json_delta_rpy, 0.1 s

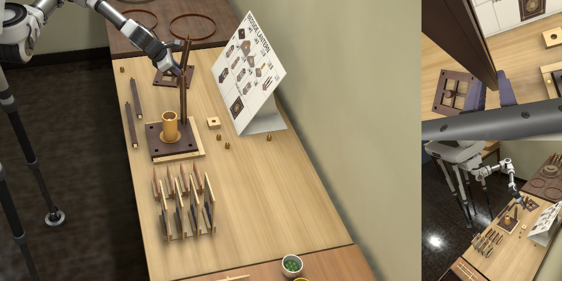R 774 82 153, 60 11 -79, -1 -99 -15, 19. Base. Camera 505 -1404 1275, 18 69 -70, 97 -23 2

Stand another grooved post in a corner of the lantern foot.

{"arm": {"grip": 0.10}, "base": {"forward": -15.4, "left": -18.0, "turn_left": 0.0}}
